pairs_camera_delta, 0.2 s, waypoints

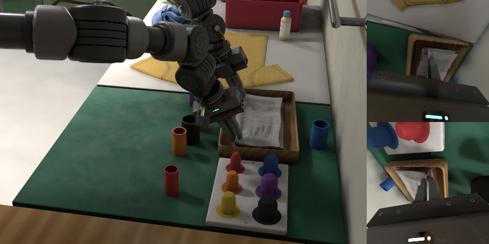R 125 30 1222, 47 68 55, -88 32 35, 7. L 156 -80 1397, 45 79 42, 88 -32 -35, 4. Camera 716, -1 -85 -53

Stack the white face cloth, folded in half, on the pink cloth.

R: position x=-1 y=+3 z=-1 rotation rx=-0.1 ry=+0.2 rz=+0.2 grip=+20 | L: position x=-1 y=+1 z=+0 rotation rx=+0.1 ry=-0.2 rz=+0.3 grip=+23
